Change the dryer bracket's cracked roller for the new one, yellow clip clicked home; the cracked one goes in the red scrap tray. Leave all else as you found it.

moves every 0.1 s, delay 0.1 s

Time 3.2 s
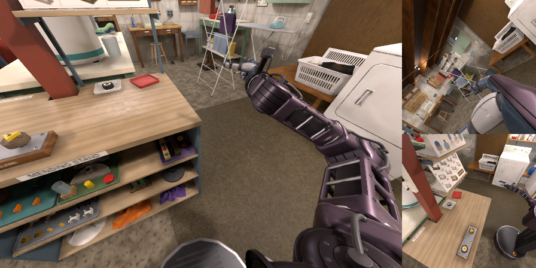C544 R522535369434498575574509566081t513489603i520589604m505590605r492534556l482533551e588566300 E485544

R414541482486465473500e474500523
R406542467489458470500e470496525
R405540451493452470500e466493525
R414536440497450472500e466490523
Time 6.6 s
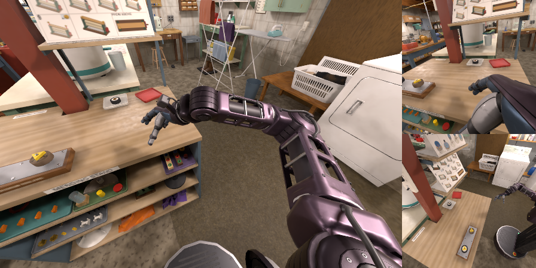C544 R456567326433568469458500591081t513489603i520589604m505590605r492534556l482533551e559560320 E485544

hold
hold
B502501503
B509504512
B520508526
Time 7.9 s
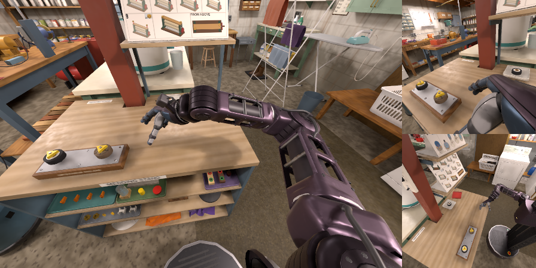C544 R455567326433568469458500591081t513489603i520589604m505590605r492534556l482533551e558560320 E485544

B550522567
B544519559
B536515549
B528511538
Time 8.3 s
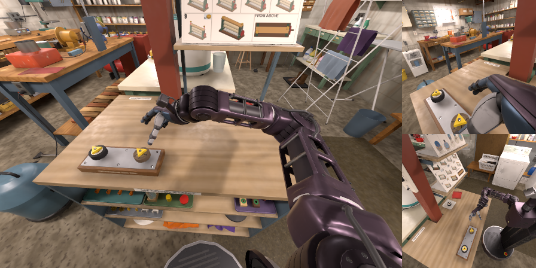C544 R456567325434568469458500591081t513489603i520589604m505590605r492534556l482533551e559560319 E485544

B519507524
B508503510
hold
hold
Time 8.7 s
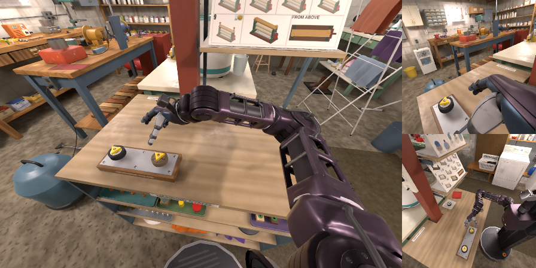C544 R456567325434568469458500591081t513489603i520589604m505590605r492534556l482533551e560560318 E485544

hold
hold
hold
hold
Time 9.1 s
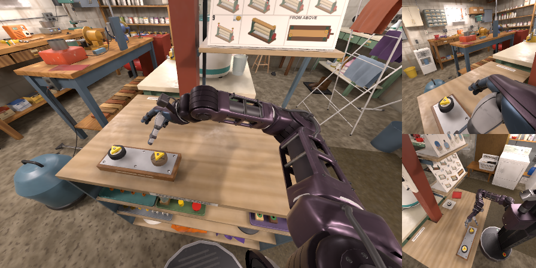C544 R456567326433568469458500591081t513489603i520589604m505590605r492534556l482533551e559560319 E485544

hold
R499501499501498498500t500510501i500487501m500489500
R499504499503496495500t500512501i500485501m500488500
R498507499505494491500t500513501i500487500m500488500
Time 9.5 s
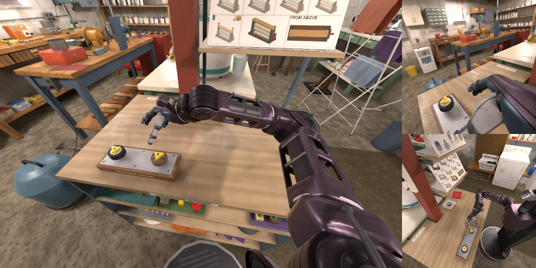C544 R456567326435570469457500590075t513495604i520581606m505584605r492534556l482533551e558560320 E485544

R498509498506492488500t500512500i500489500m500488500
R498510498507490487500t500512500i500489500m500488500
R499511498508489487500t500511500i500495500m500489500
R498511498509489487500t500504500i500496500m500495500
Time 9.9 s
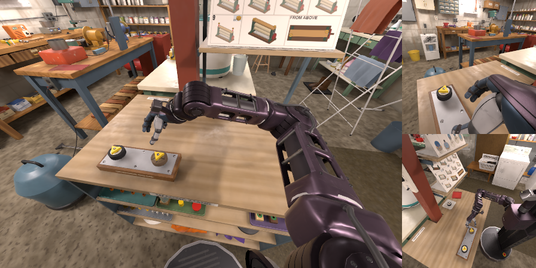C544 R456571325449580468448500585048t513508605i520568605m505570605r492534556l482533551e555557321 E485544

R498511498510490487500t500503500i500498500m500496500
R498511498510490488500t500503499i500497499m500497499l500500499
R498511498510490488500t501517497i500491499m500491498r500500498l500500498
R498511497511490488500t500505499i500497499m500497499r500500499l500500499
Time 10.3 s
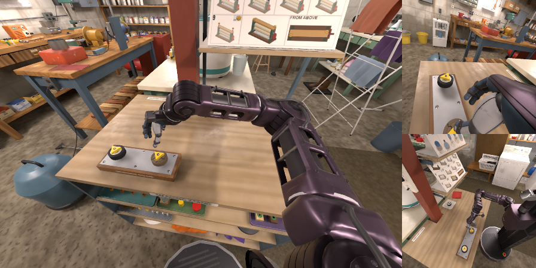C544 R456577325471592475434500575035t513515604i520563605m505563605r492534556l482533550e551554322 E485544

R498511497511490489500t500497501i500502501m500502501r500500501l501500500e492487502
R499512497511489490500r500500501e492482500
R499512498512490490500e493486501
R499511498511491491500i500501500e491493501
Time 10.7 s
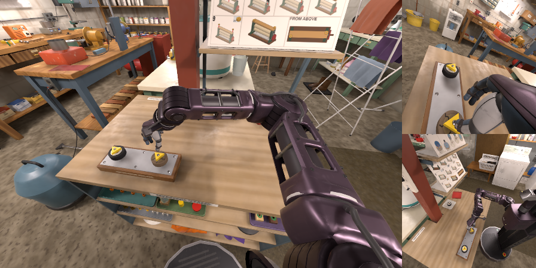C544 R456582325489599487423500564034t513516605i520563606m505563605r492534555l482533550e546548323 E485544

R498507497509492493500
R499507497507494495500
R499504498505497497500
hold
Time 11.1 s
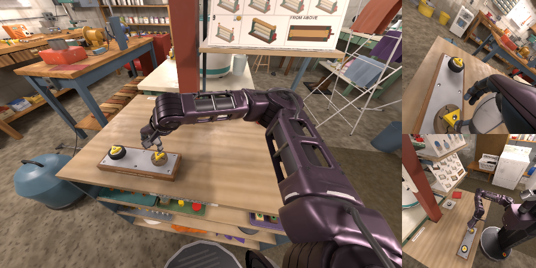C544 R456586325499600499417500556035t513515605i520563605m505563605r492534555l483533550e543547323 E485544

hold
hold
R500505499500502500500e501500500
R500510499500505500500e499498500
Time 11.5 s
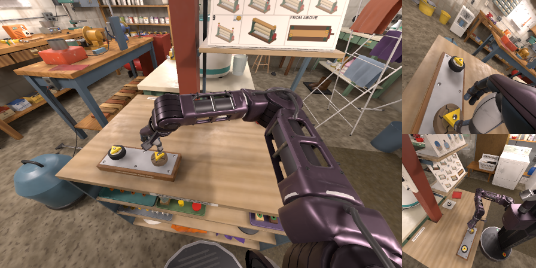C544 R456586325500600500417500556035t513515605i520563605m505563605r492534555l483533550e543546324 E485544

R500514499500506499500e497496500
R499516499500506500500e495499500
R499515499500504500500e498506501
R500511499e500508501
